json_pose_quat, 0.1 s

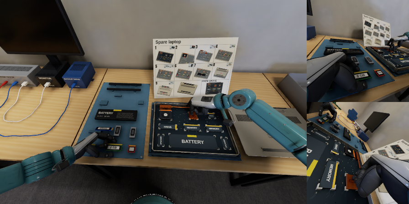R 531 -167 28, 9 14 -99, 49 85 17, 0, tips 21 44 81, 18 45 124, 6 43 75. L 352 182 14, -1 -79 -62, -100 1 0, 25, tips 15 -19 124, 15 -75 125, 6 -43 74. Base. Camera 176 4 531, 64 3 -77, 4 -100 0
{"right": {"position": [0.531, -0.167, 0.028], "rotation": [0.025, 0.258, 0.963, 0.080], "gripper": 0.000, "thumb": [0.021, 0.044, 0.081], "index": [0.018, 0.045, 0.124], "middle": [0.006, 0.043, 0.075]}, "left": {"position": [0.352, 0.182, 0.014], "rotation": [0.310, 0.633, -0.639, 0.308], "gripper": 0.025, "thumb": [0.015, -0.019, 0.124], "index": [0.015, -0.075, 0.125], "middle": [0.006, -0.043, 0.074]}, "base": [0.000, 0.000, 0.000]}

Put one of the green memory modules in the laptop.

{"right": {"position": [0.528, -0.171, 0.007], "rotation": [0.018, 0.257, 0.964, 0.067], "index": [0.017, 0.049, 0.125]}, "left": {"position": [0.354, 0.181, 0.015], "rotation": [0.310, 0.634, -0.639, 0.307], "gripper": 0.018, "thumb": [0.015, -0.025, 0.124], "index": [0.015, -0.070, 0.125], "middle": [0.006, -0.043, 0.075]}}
